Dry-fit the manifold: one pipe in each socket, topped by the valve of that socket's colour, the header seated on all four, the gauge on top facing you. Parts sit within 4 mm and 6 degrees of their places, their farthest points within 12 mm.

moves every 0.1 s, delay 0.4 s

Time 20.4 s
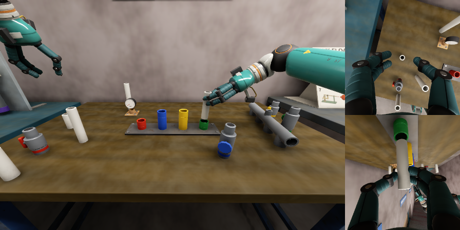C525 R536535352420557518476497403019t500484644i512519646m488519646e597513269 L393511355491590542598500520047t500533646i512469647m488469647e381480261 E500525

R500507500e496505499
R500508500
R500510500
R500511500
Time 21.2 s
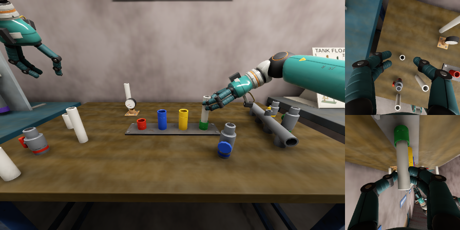C525 R535540352420557518476498403019t500484644i512519646m488519646e595515268 L393511355491590542598500521047t500533646i512469647m488469647e381480261 E500525

R501516500
R501516500
Rt500526487i500479492m500479492
hold
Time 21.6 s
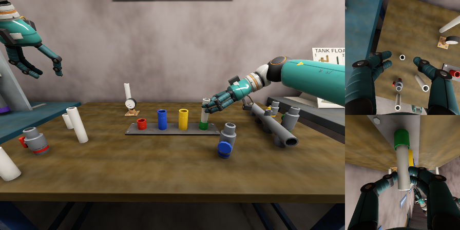C525 R535543352420557518476498403018t500484644i512519646m488519646e594516268 L393511355491590542598500521047t500533646i512469647m488469647e382480261 E500525

hold
hold
R501509499t500520491i500484495m500484495
R501505499t500507498i500494499m500494499
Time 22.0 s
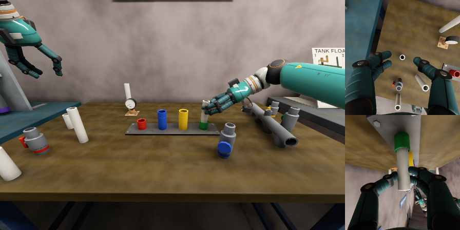C525 R536544352420557518477498403018t500484644i512519646m488519646e594517268 L393511355491590542598500521047t500533646i512469647m488469647e382480262 E500525

R500503500t500499500i500501500m500501500
R500501500t500498500i500502500m500502500
Rt500497500i500503500m500503500
Rt500496500i500504500m500503500
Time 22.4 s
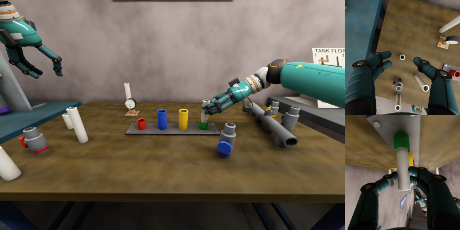C525 R536544352420557518476498403019t500483645i512520646m488520646e595516268 L393511355491591542598500520047t500533646i512469647m488469647e381480261 E500525

Rt500492500i500506500m500505500
Ri500503500m500503500
Rm500502500
R500498500t500495500i500503500m500504500 L500504500
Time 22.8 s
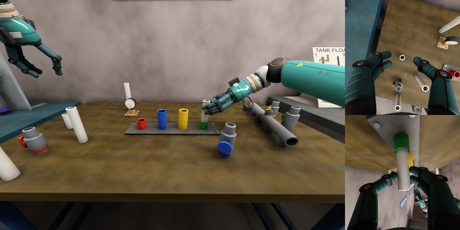C525 R536544352421558518476498403026t500480645i512523646m488523646e595516268 L393510355491590542598500521047t500533646i512469647m488469647e381480261 E500525

R500486500t500495500i500504500m500504500 L500515500
R500473500500500499500m500504500 L501528500
R502471497505498496500 L501540500
R505478494510495493500 L501547499
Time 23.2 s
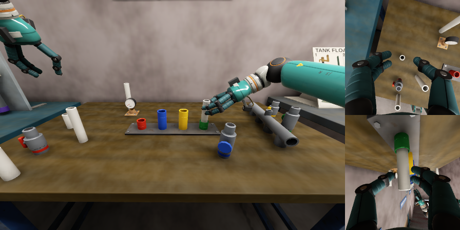C525 R536544352420558518476498403037t500473645i512527646m488526646e595516268 L393511355491590542598500521047t500533646i512469647m488469647e381480261 E500525

R508485492512493491500 L501549499500500499500
R510488491513492489500 L501544500
R511490489513492489500 L500535500
R512492489513492489500 L501523499
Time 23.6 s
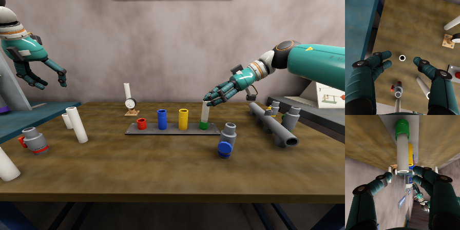C525 R537533351423561520480506402044t500469645i512530646m488530647e599512268 L393526355492591542598500521047t500533646i512469647m488469647e381487259 E500525

R512493489513491489500 L500511499
R512493489512491489500e512496492
R513493489511491489500e512496493
R513493489511490488500e513494493
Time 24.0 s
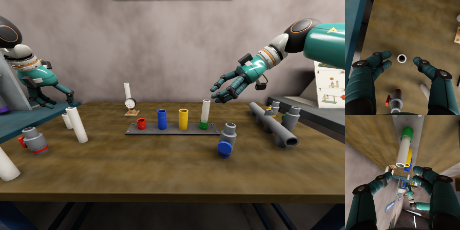C525 R542528347431569524494528404045t500469645i512530646m488530647e606510265 L393541355492591542598499521047t500533646i512469647m488469647e382493258 E500525

R513495488511490488500
R512494488511490488500
R512495488510490488500
R512495489509489488500
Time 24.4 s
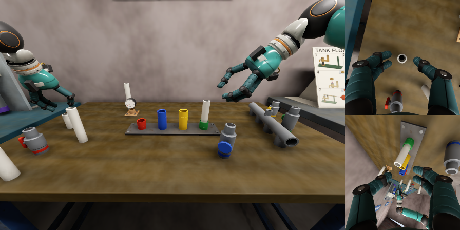C525 R548525342440575528513544411045t500469645i512530646m488530647e612507262 L393542354492591542598499521047t500533646i512469647m488469647e382493258 E500525

R513494489509489487500
R513494489509489487500
R513494488508489488500
R512495488507489488500
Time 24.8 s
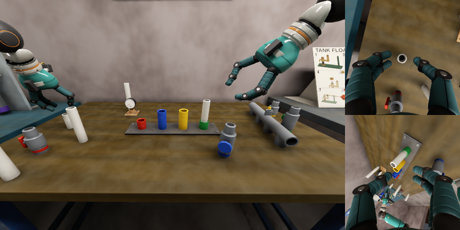C525 R553522337450580532535553423045t500469645i512530646m488530647e617503258 L393542355492590542598499521047t500533646i512469647m488469647e382493258 E500525

R513495489507489487500
R513495489507489487500
R513494488507488487500
R512495488506488486500
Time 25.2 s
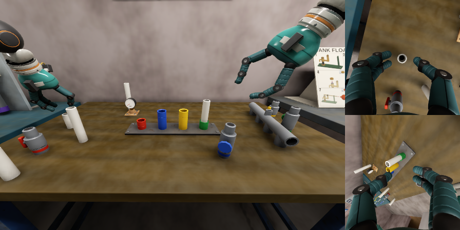C525 R559520332460585535557553437045t500469645i512530646m488530647e623498255 L393542355492591542598499521047t500533646i512469647m488469647e382493258 E500525

R512495489505488486500
R513494489505488486500
R513494489505488487500
R512495489504488487500
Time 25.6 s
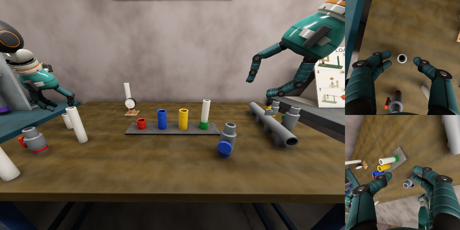C525 R565517327471588538577545454045t500469645i512530646m488530647e627493252 L393542355492591542598499521047t500533646i512469647m488469647e382493258 E500525

R512495489503488486500
R513494489503488486500
R513494489503488486500
R513495488502488486500
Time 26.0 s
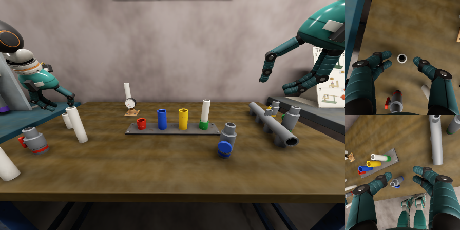C525 R571515322483590540591530472045t500469645i512530646m488530647e630487248 L393542355492591542598499521047t500533646i512469647m488469647e382493258 E500525

R511495489501489487500
R510496492501491489500
R506498496500494494500
R502499498500498498500
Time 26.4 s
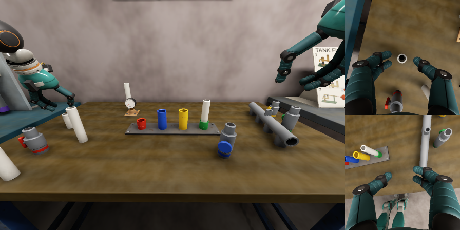C525 R577512317494591542599510491045t500469645i512530646m488530647e633481245 L393542355492591542598499521047t500533646i512469647m488469647e382493258 E500525

hold
hold
L500509501t500495500i500504500m500504500
L500518501i500505500m500505500
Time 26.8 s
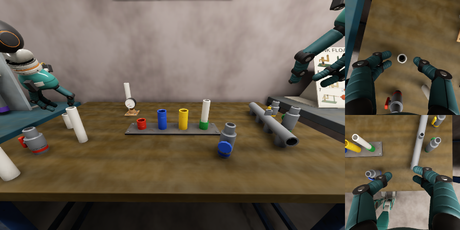C525 R580511315500591542600500500045t500469645i512530646m488530647e634478243 L393542355492591542598499521047t500533646i512469647m488469647e382493258 E500525

L500524500t500495500i500505500m500505500
L500524500t500495500i500505500m500505500
L500520500t500495500i500505500m500505500
L500515500t500495500i500505500m500505500
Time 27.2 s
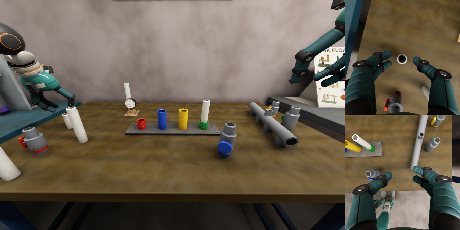C525 R580511315500591543600500499045t500469645i512530646m488530647e634478243 L393546355492591542598499521041t500529646i512471647m488471647e382495258 E500525

L500508499t500495500i500505500m500505500
Lt500495500i500505500m500505500
L500500500t500495500i500505500m500505500
Lt500495500i500505500m500505500
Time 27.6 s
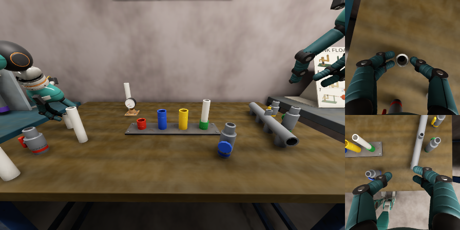C525 R580511315500590543600500499045t500469645i512530646m488530647e634478243 L393554355492591542598499521029t500524646i512477647m488477647e384499258 E500525

Lt500499500i500501500m500505500
Lt500494498i500504499m500504499
Lt500483492i500512495m500511495
Lt500473487i500520492m500518492
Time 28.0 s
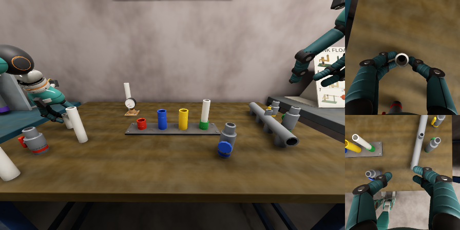C525 R580511315500590543600500499045t500469645i512530646m488530647e634478243 L393555355492591542598499521020t500519646i512481647m488482647e384499257 E500525

Lt500472485i500522490m500521490
Lt500473486
L501498500500501500500m500521491
L506488500500502500500
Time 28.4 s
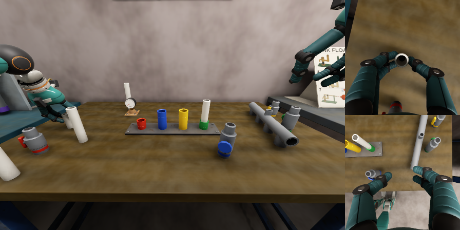C525 R580511315500591543600500499045t500469645i512530646m488530647e634478243 L393555355492591542598499521017t500517645i512483646m488483646e384499257 E500525

L514478500500504500500
L528476499500506500500
L541480498499508501500e507499508
L548484499499509501500
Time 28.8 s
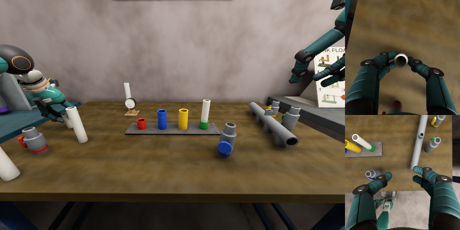C525 R580511315500591542600500499045t500469645i512530646m488530647e634478243 L395553355493591542598499519016t500516645i512483646m488483646e383498257 E500525

L549486499499509500500
R500501500 L550488498499508500500
L550488498499508501500
L550488498499509501500
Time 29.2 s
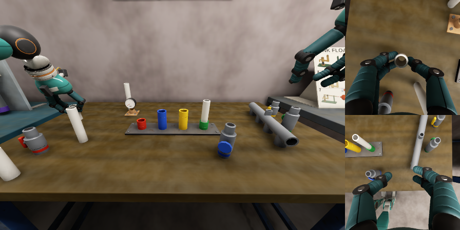C525 R580511315500590543600500499045t500469645i512530646m488530647e634478243 L410544354497591542600500508016t500516645i512483646m488483646e385497260 E500525

L549487498499509500500
L550488498498509500500
L550488498498509500500
L550488498499509500500
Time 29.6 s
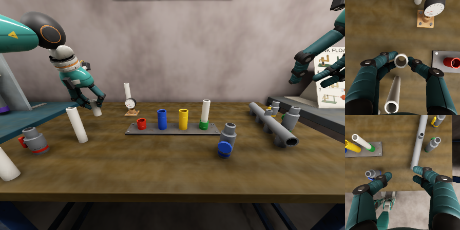C525 R580511315500591543600500499045t500469645i512530646m488530647e634479243 L432539353501591541600501495016t500516645i512483646m488483646e392496267 E500525

L550488498499509500500
L549488498499509501500e531497517
L550488498499509501500e533497516
L550489498499509500500
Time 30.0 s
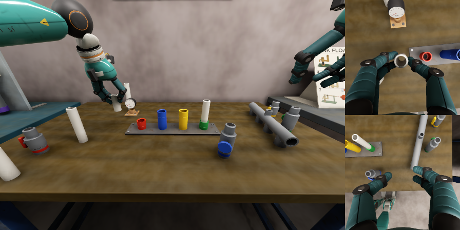C525 R580511315500591543600500499045t500469645i512530646m488530647e634479243 L454534352506592539598501482016t500516645i512483646m488483646e402494275 E500525

L550491498499508500500
L546497498499508500500
L539503498499507500500
L523509499499505500500
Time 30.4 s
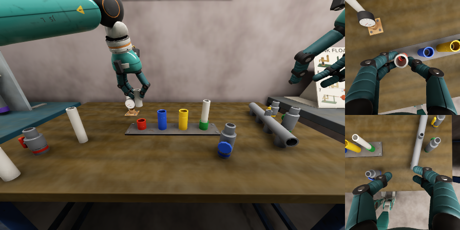C525 R580511315500591543600500499045t500469645i512530646m488530647e634479243 L476529351510593536595502469016t500516645i512483646m488483646e416493282 E500525

L508511499500503500500
L500508500
hold
L500500500
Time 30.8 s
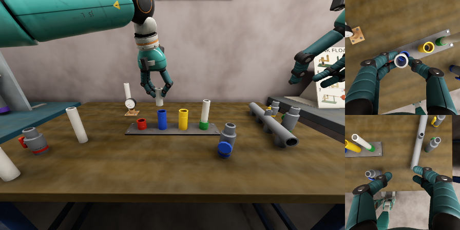C525 R580511315500591543600500499045t500469645i512530646m488530647e634479243 L492530350513593533591502459016t500516645i512483646m488483646e427491286 E500525

hold
L500501500
L499504500
L499508500
L499509500
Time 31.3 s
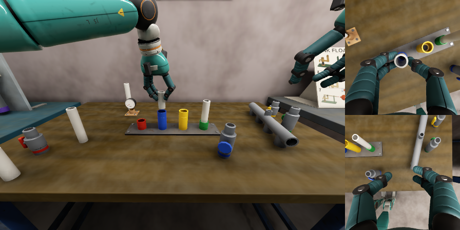C525 R580511315500590543600500499045t500469645i512530646m488530647e634479243 L492532350514593533591502458016t500516645i512483646m488483646e427492285 E500525

L500508500
L500507500
L500508500
L500510500
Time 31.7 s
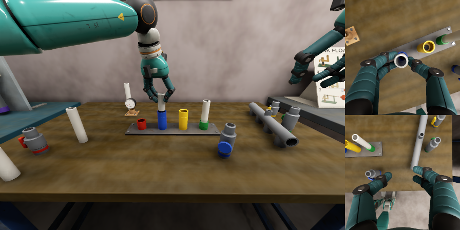C525 R580511315500591543600500499045t500469645i512530646m488530647e634479243 L492534350514593533591502459016t500516645i512483646m488483646e427494285 E500525

L500512500t500475487i500522491m500522490
L499512500
L499514500
L500514500
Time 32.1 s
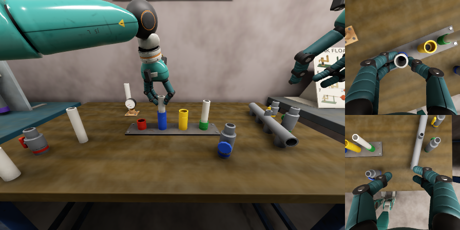C525 R580511315500590543600500499045t500469645i512530646m488530647e634479243 L492537351514593534591502458016t500516645i512483646m488483646e427495285 E500525

L500514500
L499514500
L499514500
L499514500499500501500t500474486i500521491m500521491
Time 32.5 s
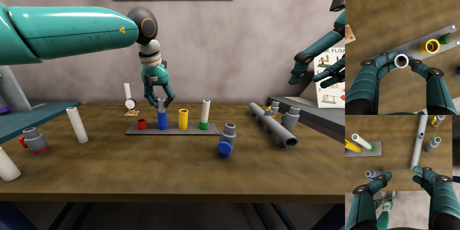C525 R580511315500591542600500499045t500469645i512530646m488530647e634479243 L492540351514593534591502458016t500516645i512483646m488484646e427496284 E500525

L499514500
hold
hold
L499509500t500480491i500517494m500516494
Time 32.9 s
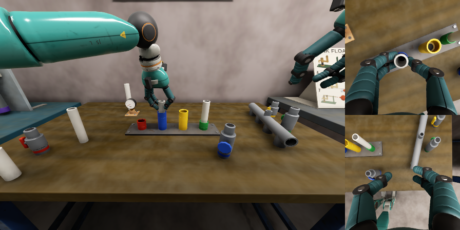C525 R580511315500590543600500499045t500469645i512530646m488530647e634479244 L492541351514593535591502458016t500516644i512483646m488483645e427497284 E500525

L499505500t500493498i500506499m500506499
L499503500t500501500i500499500m500499500e501504499
L499502500t500502500i500498500m500498500
L499502500t500503500i500497500m500497500
Lt500504500i500497500m500496500
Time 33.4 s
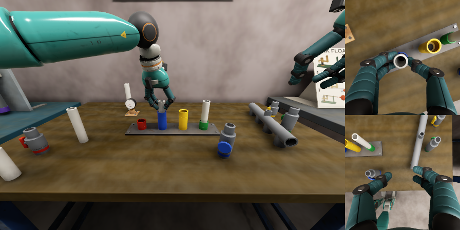C525 R580512315500591542600500499045t500469645i512530646m488530647e634479244 L492541351513593534591502458016t500515644i512482646m488483645e427497284 E500525

Lt500507500i500495500m500494500
Lt500506501m500496501
L500498500t500506501i500496501m500496501
L500487500t500508501i500493501m500493501
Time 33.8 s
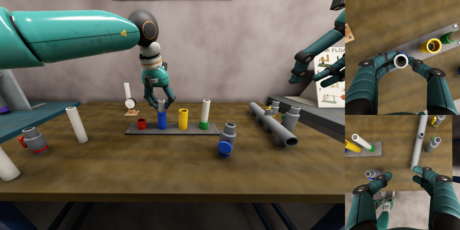C525 R580511315500590543600500499045t500469645i512530646m488530647e634478243 L492540350513593534591502458022t500519644i512479646m488480646e427497284 E500525

L497475500
L484471496500495500500i500495500m500495500
L470475491500490500500
L459483488500488499500t500501500
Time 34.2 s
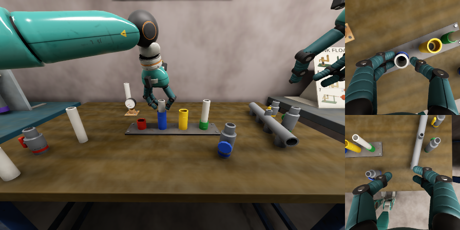C525 R580511315500590543600500499045t500469645i512530646m488530647e634478243 L492540350513593533591502458034t500526645i512475647m488475647e427496284 E500525

L454490487500488499500
L452494487500488500500
L452495486500488500500e465503482
L452496486500488500500
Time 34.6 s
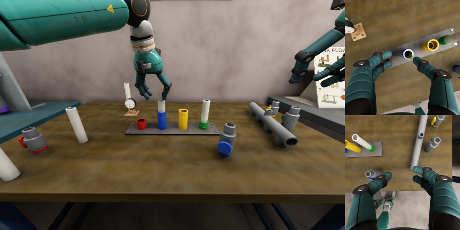C525 R580511315500590543600500499045t500469645i512530646m488530647e634479243 L483528348510593535594502467045t500532646i512469647m488469647e417492283 E500525

L452496487501488500500
L451496487501488499500
L452496486501489499500
L452497486501489500500
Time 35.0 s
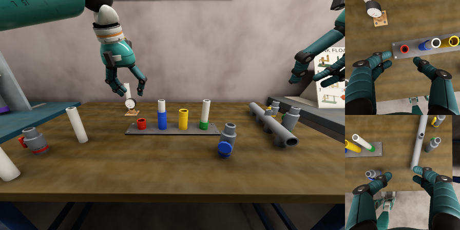C525 R580511315500590543600500499045t500469645i512530646m488530647e634479243 L462525342504593537599502485046t500532646i512469647m488469647e402493275 E500525

L453499487502488500500
L457504488502489499500
L464510489501490499500e480502475
L478514494501493500500
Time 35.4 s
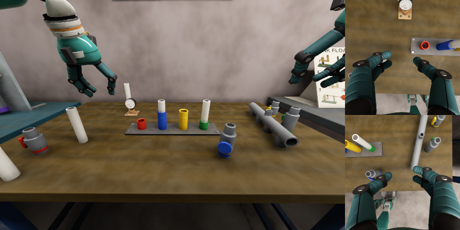C525 R580511315500590543600500499045t500469645i512530646m488530647e634479243 L441523336498592539600501502046t500532646i512469647m488469647e387491264 E500525

L492514498
L500509500500499500500
hold
hold
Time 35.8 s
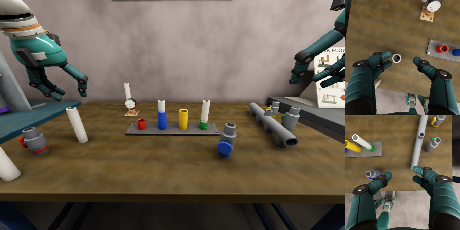C525 R580511315500590543600500499045t500469645i512530646m488530647e634479243 L423526331493591541598499518046t500532646i512469647m488469647e378491254 E500525

hold
L500509500t500495500i500505500m500505500
L500518500
L500523500t500495500i500505500m500505500
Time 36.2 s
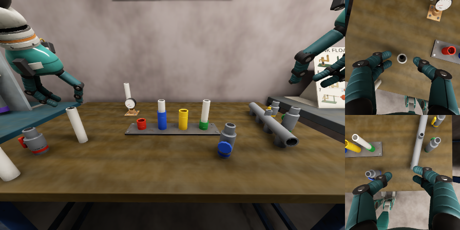C525 R580511315500590543600500499045t500469645i512530646m488530647e634479243 L423528331492591541598499520046t500532646i512469647m488469647e378492253 E500525

L500524501t500495500i500506500m500505500
L500521500t500495500i500505500m500505500
L500515500t500495500i500506500m500505500
L500508500t500495500i500506500m500505500
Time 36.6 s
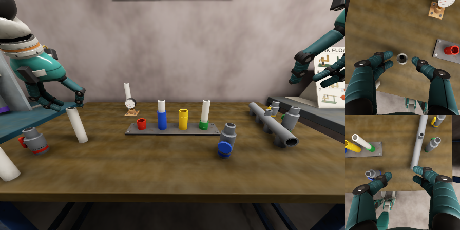C525 R580511315500590543600500499045t500469645i512530646m488530647e634479243 L423535331492591541598499520037t500527646i512473647m488473647e378495252 E500525

Lt500495500i500506500m500505500
Lt500495500i500506500m500505500
Lt500499500i500501500m500505500
Lm500505500
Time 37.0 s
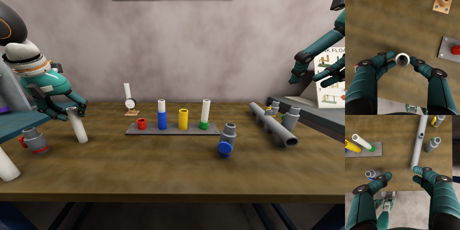C525 R580511315500590543600500499045t500469645i512530646m488530647e634479243 L423541331493591541598499520025t500522645i512480647m488479647e378497251 E500525

Lt500489496i500509497m500507497
Lt500478490i500517493m500514494
Lt500478490i500517493m500514494
hold
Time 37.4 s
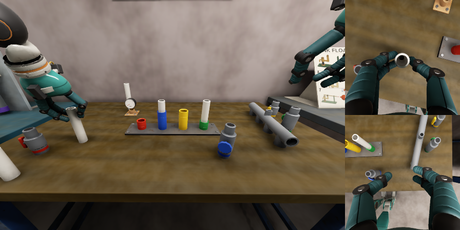C525 R580511315500590543600500499045t500469645i512530646m488530647e634479243 L423541331493591541598499520021t500520646i512482647m488483647e378497251 E500525

Lt500481492m500515494
L501498500i500517494
L505489502500501500500
L511480505500503500500
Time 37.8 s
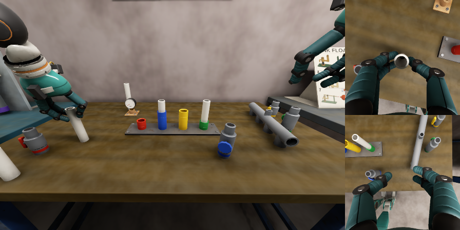C525 R580511315500591543600500499045t500469645i512530646m488530647e634479243 L423541331492591541598499520017t500517645i512483647m488484646e378497251 E500525

L524477510499505501500
L535479514498507501500
L541482517498508501500
L543484517498508501500
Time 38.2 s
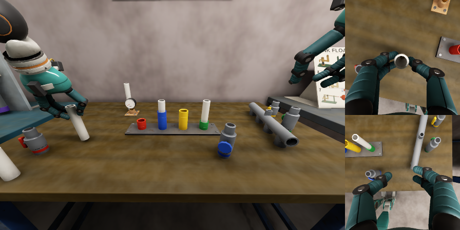C525 R580511315500590543600500499045t500469645i512530646m488530647e634479243 L425537332493591541598499518017t500517645i512483647m488484646e379496253 E500525

L543486517498508501500
L544487518498508501500
L544488518498507500500
L543490517499507500500e537496523
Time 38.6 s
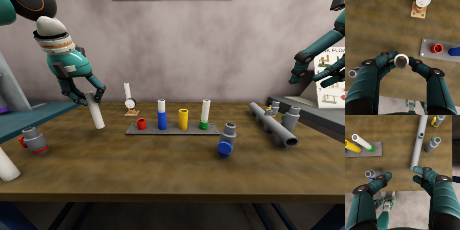C525 R580511315500591543600500499045t500469645i512530646m488530647e634479243 L441529339496592539600501507017t500517645i512483647m488484646e391494267 E500525

L541495516499507501500
L535502514499507501500
L522507509499505500500
L508512503
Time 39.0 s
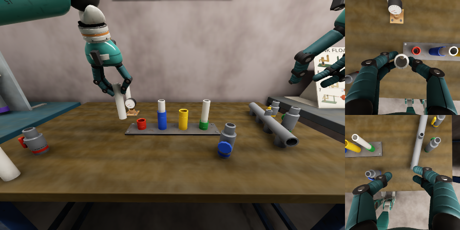C525 R580511315500591543600500499045t500469645i512530646m488530647e634479243 L460524346500593537600502495017t500517645i512483647m488484646e407491278 E500525

L501509500
hold
L500499500501501500500
hold
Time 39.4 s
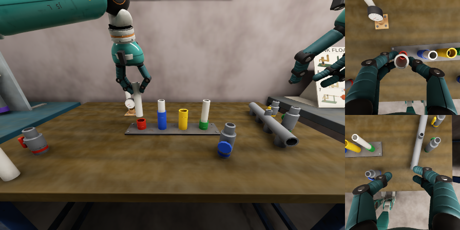C525 R580511315500591543600500499045t500469645i512530646m488530647e634479243 L471526350502594535599503488017t500517645i512483647m488484646e416491282 E500525

L500500500500500500500
L499501500
L499504500502500500500
L500507500504501500500
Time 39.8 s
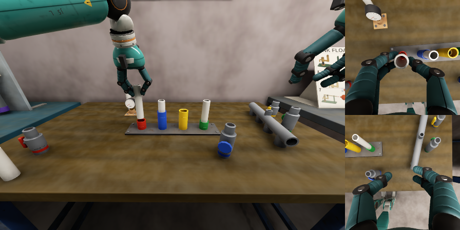C525 R580511315500590543600500499045t500469645i512530646m488530647e634479243 L471527350502593536599503488017t500517645i512483647m488484646e415492282 E500525

L500509500
L500508500
L500508500
L500508500
L500510499t500480491i500518492m500516493
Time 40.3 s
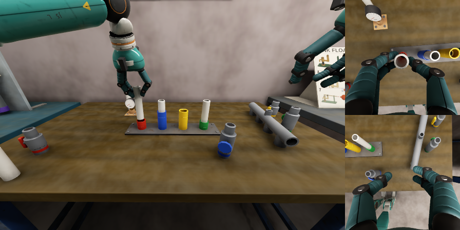C525 R580511315500591543600500499045t500469645i512530646m488530647e634479243 L471529350502592539599503487017t500517645i512483647m488484646e414493281 E500525

L500513499t500477490i500520491m500518492
L499515500t500475488i500522490m500520491
L500515500t500474487i500523490m500521491
L500517499m500520491
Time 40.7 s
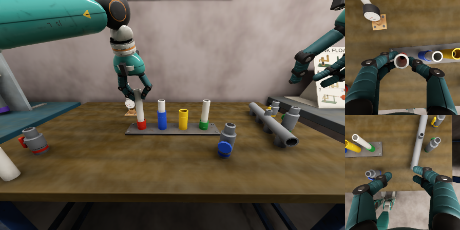C525 R580511315500590543600500499045t500469645i512530646m488530647e634479243 L471531351503592540599503487017t500517645i512483647m488484646e414494281 E500525

L499519499t500473487
L499519500
L499518499
hold
